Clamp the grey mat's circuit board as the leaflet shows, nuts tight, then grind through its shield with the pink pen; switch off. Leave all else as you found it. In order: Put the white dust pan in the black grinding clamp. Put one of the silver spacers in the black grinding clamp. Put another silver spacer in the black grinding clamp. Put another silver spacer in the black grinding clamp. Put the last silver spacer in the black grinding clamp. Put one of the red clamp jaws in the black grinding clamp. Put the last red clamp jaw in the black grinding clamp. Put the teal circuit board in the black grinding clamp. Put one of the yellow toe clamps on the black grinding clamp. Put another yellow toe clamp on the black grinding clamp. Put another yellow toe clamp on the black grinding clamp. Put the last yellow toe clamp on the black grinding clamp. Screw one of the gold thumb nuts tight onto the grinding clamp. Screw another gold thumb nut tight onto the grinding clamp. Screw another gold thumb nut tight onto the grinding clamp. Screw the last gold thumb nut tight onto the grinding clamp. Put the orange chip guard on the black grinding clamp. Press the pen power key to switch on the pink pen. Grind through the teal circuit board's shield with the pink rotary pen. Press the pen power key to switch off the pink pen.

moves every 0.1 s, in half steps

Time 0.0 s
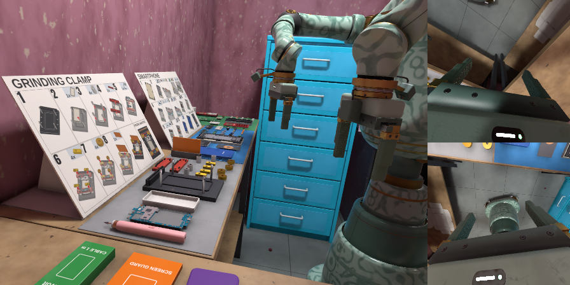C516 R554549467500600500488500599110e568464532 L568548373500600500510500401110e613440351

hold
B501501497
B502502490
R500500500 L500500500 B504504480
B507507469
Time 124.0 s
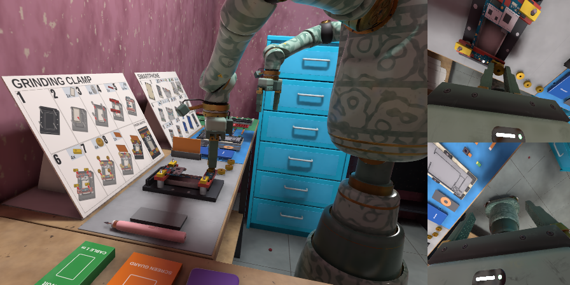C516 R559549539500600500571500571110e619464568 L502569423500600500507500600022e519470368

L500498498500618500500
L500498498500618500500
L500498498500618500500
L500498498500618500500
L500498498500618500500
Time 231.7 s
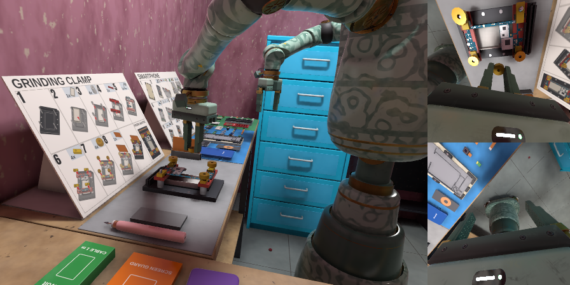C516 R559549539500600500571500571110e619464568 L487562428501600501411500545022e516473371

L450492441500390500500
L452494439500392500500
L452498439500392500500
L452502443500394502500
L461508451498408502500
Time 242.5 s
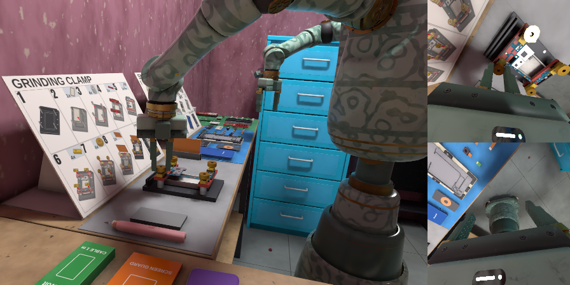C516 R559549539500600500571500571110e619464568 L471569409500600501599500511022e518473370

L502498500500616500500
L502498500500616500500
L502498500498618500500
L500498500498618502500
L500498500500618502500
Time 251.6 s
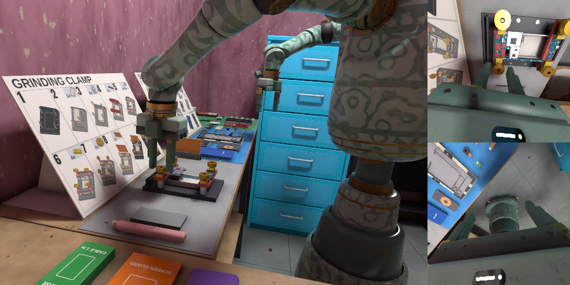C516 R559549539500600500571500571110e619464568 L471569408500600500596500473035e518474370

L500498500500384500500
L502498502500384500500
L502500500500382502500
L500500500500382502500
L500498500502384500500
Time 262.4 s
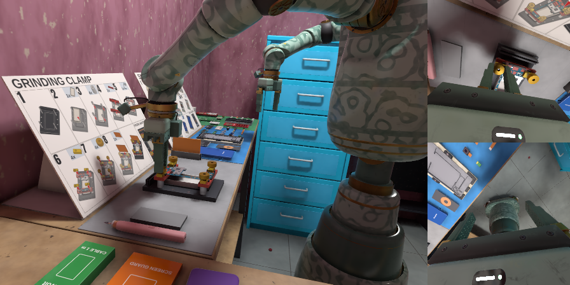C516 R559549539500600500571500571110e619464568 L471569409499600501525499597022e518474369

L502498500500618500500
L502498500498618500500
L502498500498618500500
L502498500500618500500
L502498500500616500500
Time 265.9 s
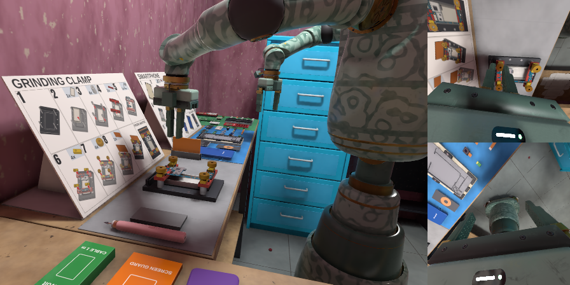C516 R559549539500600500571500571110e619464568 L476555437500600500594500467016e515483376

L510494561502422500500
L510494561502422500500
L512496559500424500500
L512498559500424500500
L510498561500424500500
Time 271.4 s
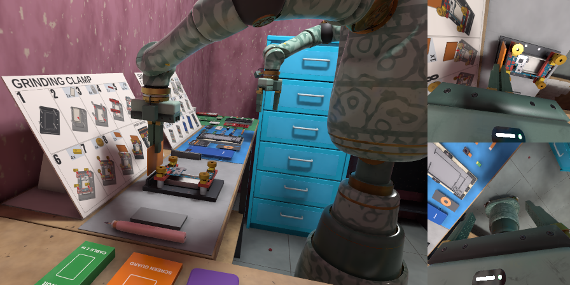C516 R559549539500600500571500571110e619464568 L466562420500600501597500477002e514477375

hold
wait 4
L502500500
L502504502500500502500
L502508502
L502510500
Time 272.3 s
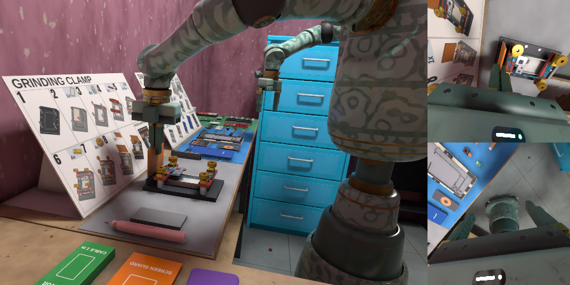C516 R559549539500600500571500571110e619464568 L466563421499600501597501477002e514478375

L500508498
L500506500
hold
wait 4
L500498502
hold
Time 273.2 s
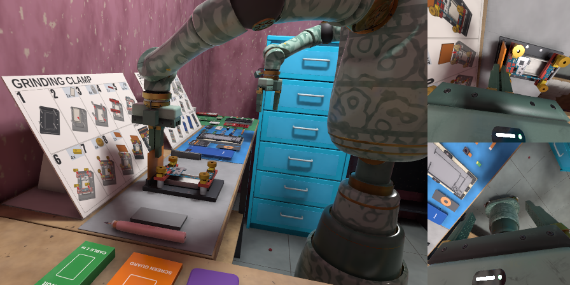C516 R559549539500600500571500571110e619464568 L466565421500600500597500477002e514479376

hold
L500506502
L500514502
L500516502
L500510502
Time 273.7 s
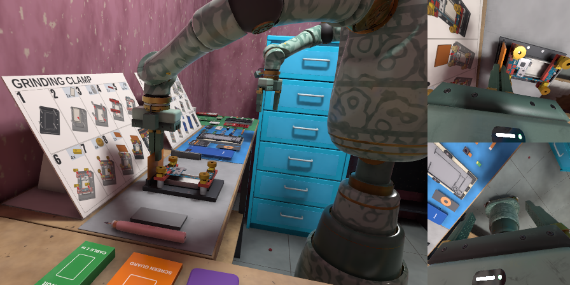C516 R559549539500600500571500571110e619464568 L466567421500600500597500477002e514480376

L500504502
hold
hold
L500500502500500500511
hold
hold
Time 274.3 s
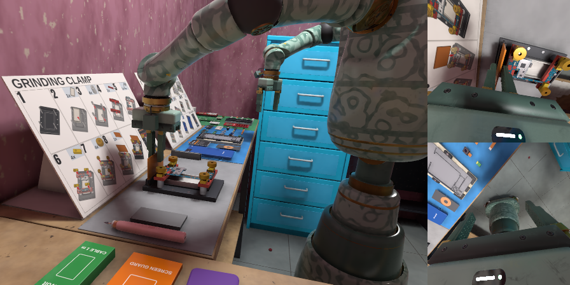C516 R559549539500600500571500570110e619464568 L466568421500600500597500477013e514481377

hold
L500490498
L500476500
L502456500
L502432500
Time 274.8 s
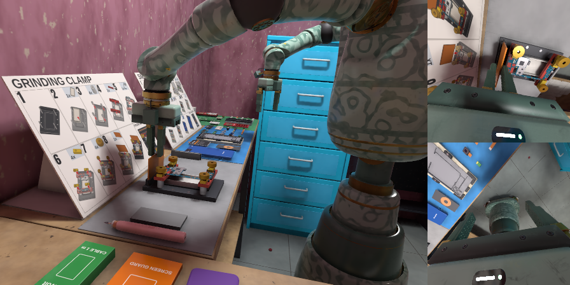C516 R559549539500600500571500571110e619464568 L466563421499600500597501477013e514478375

L503428486500488500500
L507442461498468500500
L512464435494450498500
L516482413494440498500
L519496400494436498487
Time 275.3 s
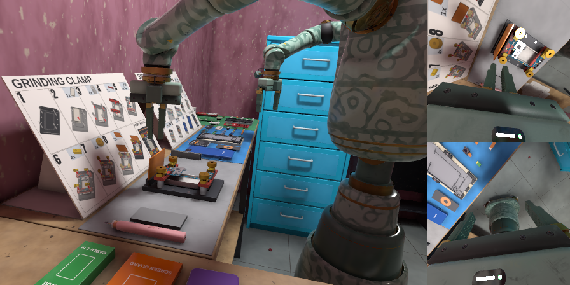C516 R559549539500600500571500571110e619464568 L468550408500600497599500510013e519466367

L521506396494434498500
L521516396494434496500
L521522398494434496500
L519530400494434494500
L520536404494434494500
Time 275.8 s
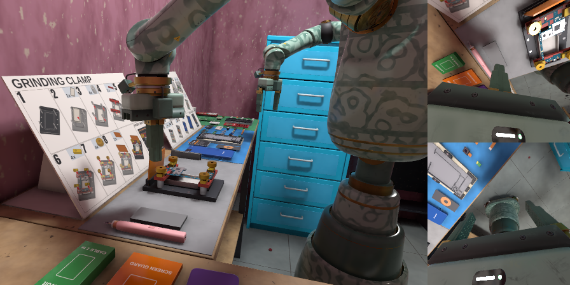C516 R559549539500600500571500571110e619464568 L473554383506600493578500562000e524458363

L518548413496434494500
L519560421496436494500
L514562441496444494500
L508556467498456496500
L505546486498472498500
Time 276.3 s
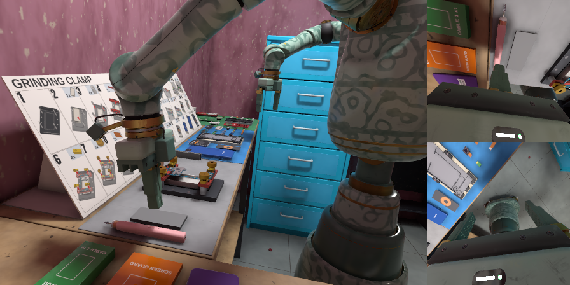C516 R559549539500600500571500571110e619464568 L477570363516599496528499596000e521467365

L502530496498488500500
L500516500
hold
hold
hold
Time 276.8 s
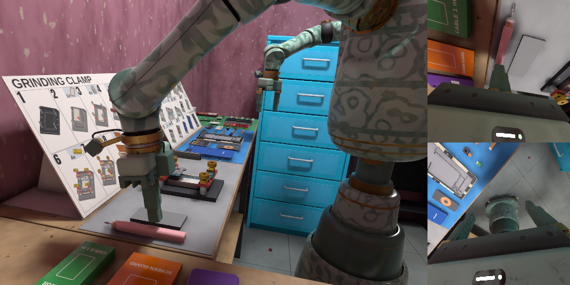C516 R559549539500600500571500571110e619464568 L477575362516599496523500597000e520470367

hold
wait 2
L502510500
L502518498
L502518498
L502512500
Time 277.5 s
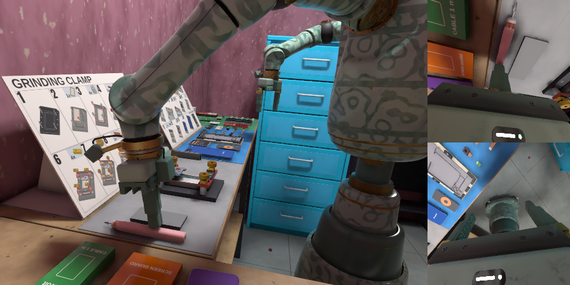C516 R559549539500600500571500571110e619464568 L477578362516599497523500597000e520472367

L502508500
hold
L500496500
L500490500
L500486500
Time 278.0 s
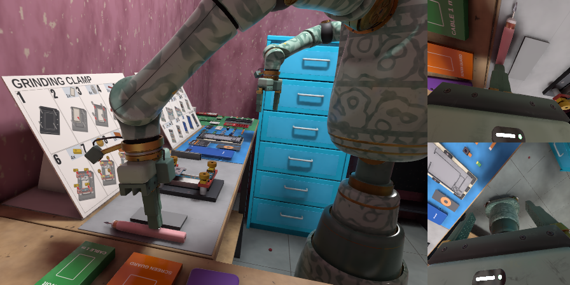C516 R559549539500600500571500571110e619464568 L477578362516599496523500597000e520472367

L500484502
L490490503502500506500
L478496503503500512500
L468500506503500516500
L463500511505500520527
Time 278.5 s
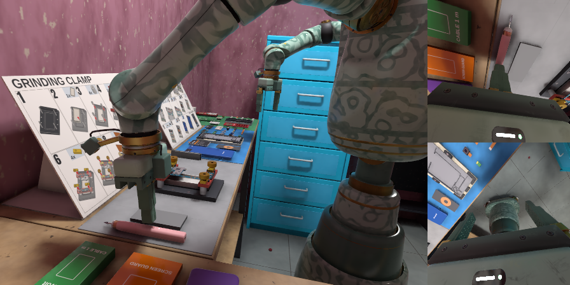C516 R559549539500600500571500571110e619464568 L473576363509600498523500597000e520471367

L468498508505500518500
L478498503503500512500
hold
hold
hold
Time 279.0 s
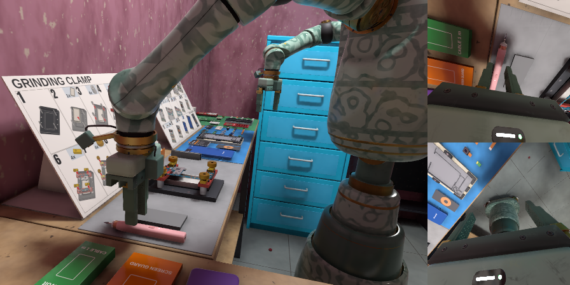C516 R559549539500600500571500571110e619464568 L468576364500600501523499597027e520471367

L500498500
hold
hold
hold
hold
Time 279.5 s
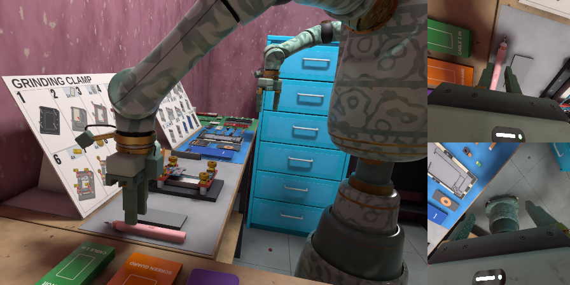C516 R559549539500600500571500571110e619464568 L468576364500600501523499597027e520471367

hold
hold
hold
hold
hold
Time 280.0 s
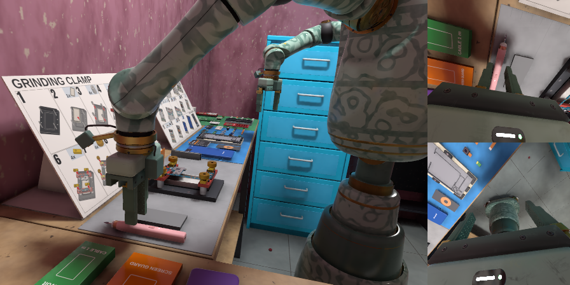C516 R559549539500600500571500571110e619464568 L468576364500600501523499597027e520471367

hold
hold
hold
hold
hold
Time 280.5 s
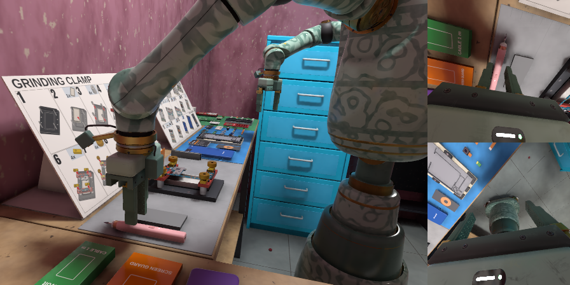C516 R559549539500600500571500571110e619464568 L468576364500600501523499597027e520471367

hold
hold
hold
L502514500
L502528500
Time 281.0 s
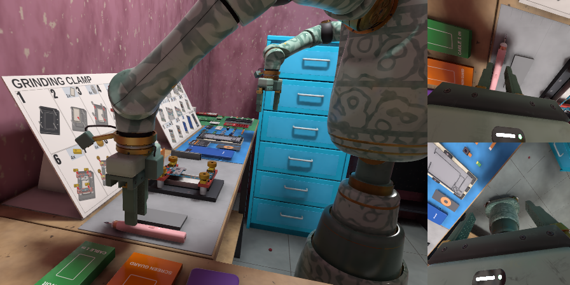C516 R559549539500600500571500571110e619464568 L468577364500600501523499597027e520471367

L500530500
L500522500
L502514500
L502508500
L500502500498500502500
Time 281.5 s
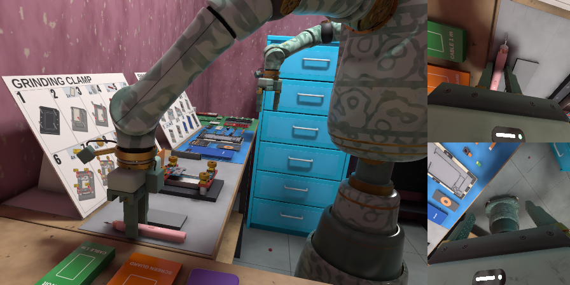C516 R559549539500600500571500571110e619464568 L468582364500600501523499597027e519476369

L500500500
hold
L502500500500500500491
hold
L500500500500500500491
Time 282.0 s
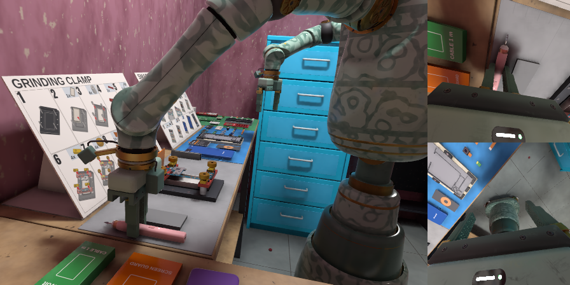C516 R559549539500600500571500571110e619464568 L468583364499600500523500597018e519476369

L500498500500500500492
hold
hold
L500498500500500500493
hold
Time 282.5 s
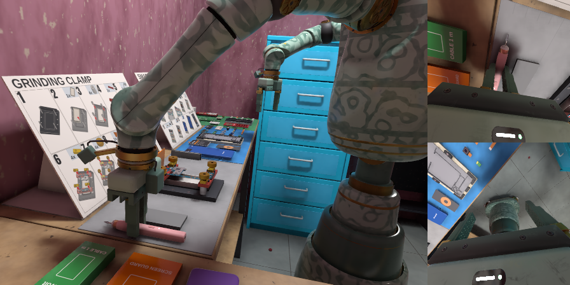C516 R559549539500600500571500571110e619464568 L468583364499600500523500597016e519476369

hold
L502500500
L502496500
L502486500500500498500
L504470506500500494500
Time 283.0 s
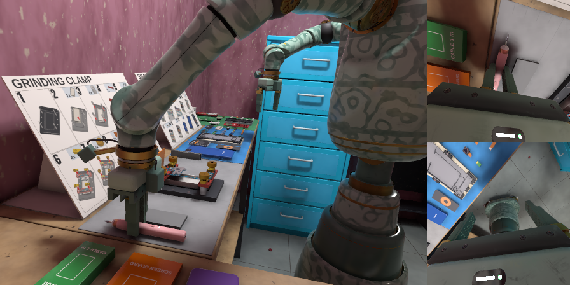C516 R559549539500600500571500571110e619464568 L468582364500600500523500597016e519475369

L511454517497500486500
L521444539497500478500
L532442560494500472500
L539444576494500470500
L542450583494500468500
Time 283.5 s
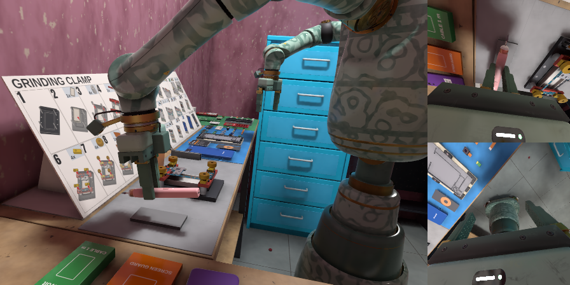C516 R559549539500600500571500571110e619464568 L474568376519598496523500597016e520469367

L542458589494500468500
L544466591494500468500
L544470593494500466500
L545472595494500466500
L547476597494500468500e473536544
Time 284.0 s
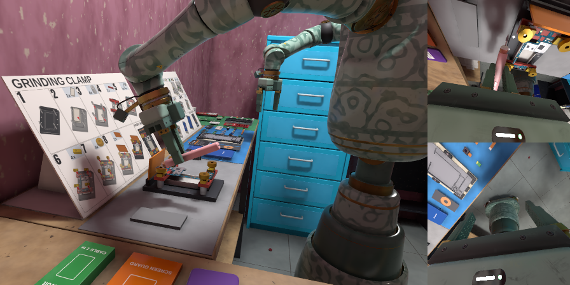C516 R559549539500600500571500571110e619464568 L486558400546588489523499597016e515475373

L547484597492500468500e470536554
L540492587494500470500
L531504566496500476500
L519514539497500484500
L509518517
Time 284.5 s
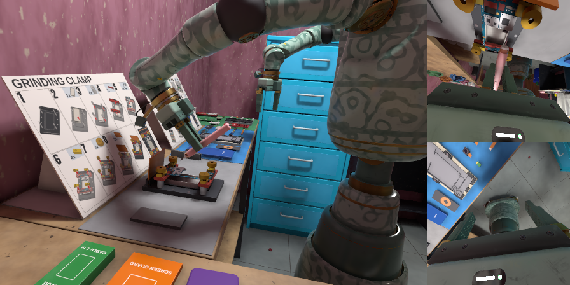C516 R559549539500600500571500571110e619464568 L495558419565575485523500597016e509484386

L502514504
L502506500
hold
hold
hold
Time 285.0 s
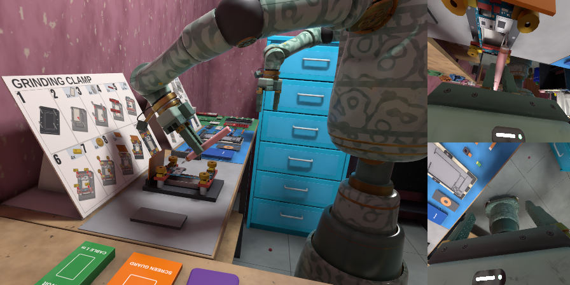C516 R559549539500600500571500571110e619464568 L495560420565575485523499597016e509485387

hold
L500500498
hold
hold
hold
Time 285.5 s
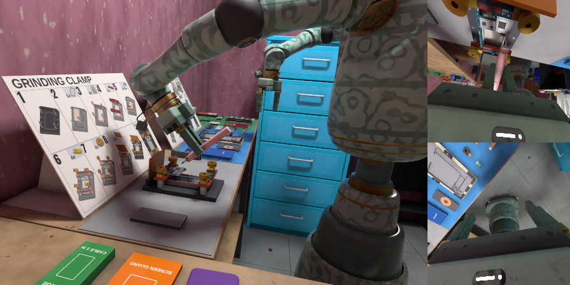C516 R559549539500600500571500571110e619464568 L495560420565575485523499597016e509485387

hold
hold
hold
hold
hold
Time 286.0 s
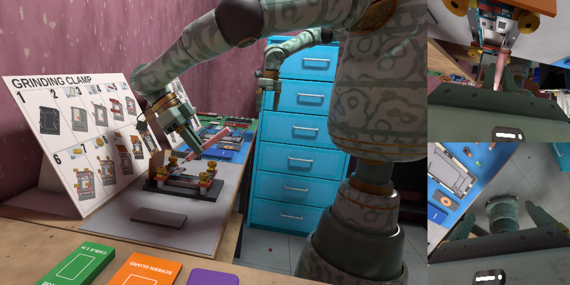C516 R559549539500600500571500571110e619464568 L495560420565575485523499597016e509485387

hold
hold
hold
L500504498500500500509
L500508496
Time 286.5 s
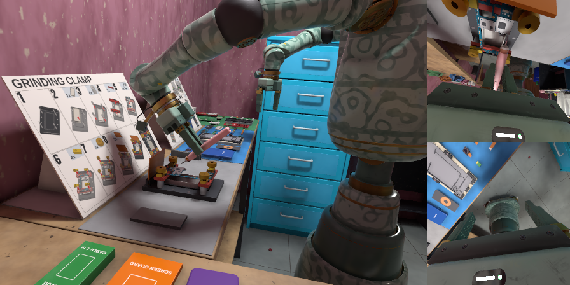C516 R559549539500600500571500571110e619464568 L495560420565575485523499597016e509486387

L500508496
L500506498
L502504500
L502502500
L502502500
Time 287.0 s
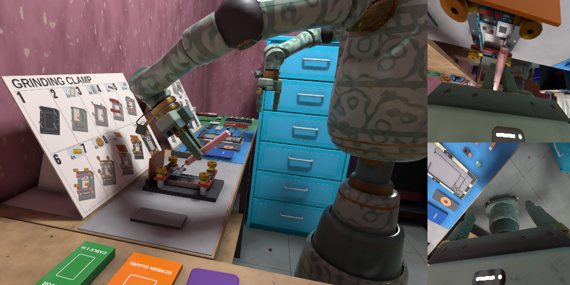C516 R559549539500600500571500571110e619464568 L495562419565575485523500597017e509486388

hold
hold
L502500500
hold
L502500500
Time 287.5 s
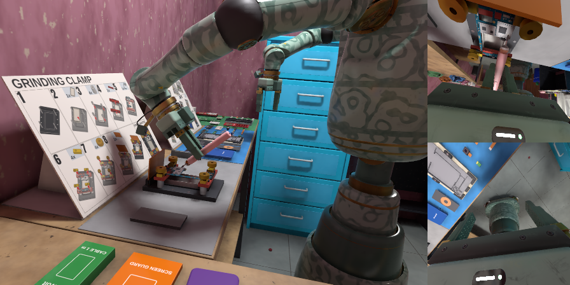C516 R559549539500600500571500571110e619464568 L495562419565575485523499597017e509487388

hold
hold
hold
hold
hold
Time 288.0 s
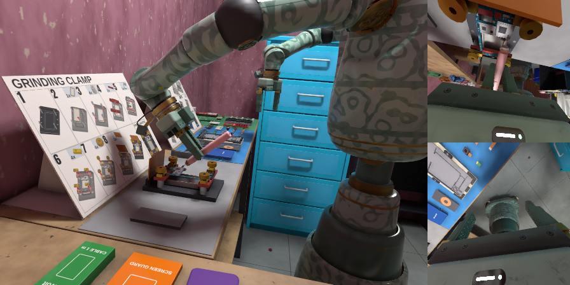C516 R559549539500600500571500571110e619464568 L495562419565575485523499597017e509487388

hold
hold
hold
hold
hold
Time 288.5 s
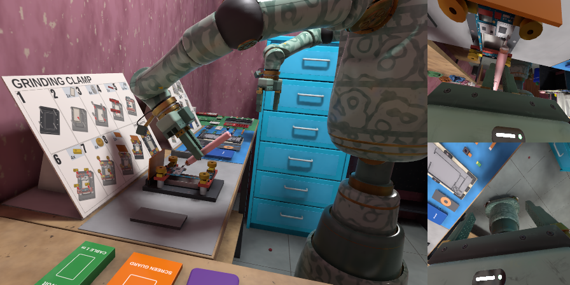C516 R559549539500600500571500571110e619464568 L495562419565575485523499597017e509487388

hold
hold
hold
hold
hold
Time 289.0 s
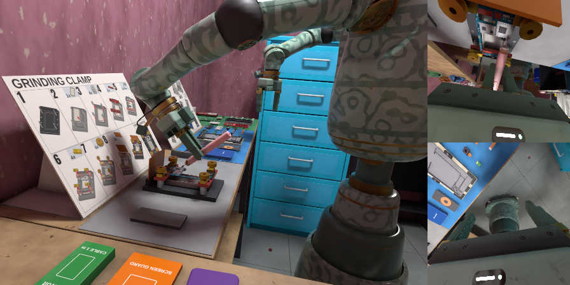C516 R559549539500600500571500571110e619464568 L495562419565575485523499597017e509487388

hold
hold
hold
hold
hold
